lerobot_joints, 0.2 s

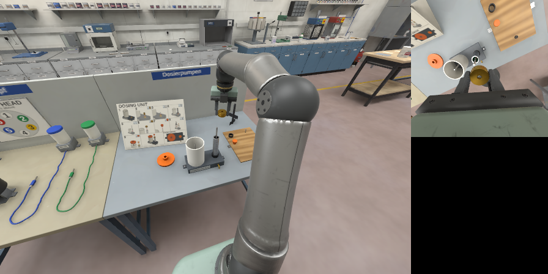R joints 34 23 28 78 -11 80 -162, 565 -129 1195, 2 0 -100, -40 -92 -1, 42. Torso joints 550. Base. Head -17 41. Camera 13 125 1570, 72 -22 -66, -30 -96 0
{"j1.pos": 33.7, "j2.pos": 23.3, "j3.pos": 28.3, "j4.pos": 78.1, "j5.pos": -10.9, "j6.pos": 79.8, "j7.pos": -162.2, "grip.pos": 38, "t1.pos": 550.4, "forward.pos": 0.0, "left.pos": 0.0, "turn_left.pos": 0.0, "pan.pos": -17.2, "tilt.pos": 41.3}

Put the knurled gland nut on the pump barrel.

{"j1.pos": 33.0, "j2.pos": 24.1, "j3.pos": 30.2, "j4.pos": 77.3, "j5.pos": -11.7, "j6.pos": 80.8, "j7.pos": -168.5, "grip.pos": 29, "t1.pos": 550.4, "forward.pos": 0.0, "left.pos": 0.0, "turn_left.pos": 0.0, "pan.pos": -17.2, "tilt.pos": 41.2}
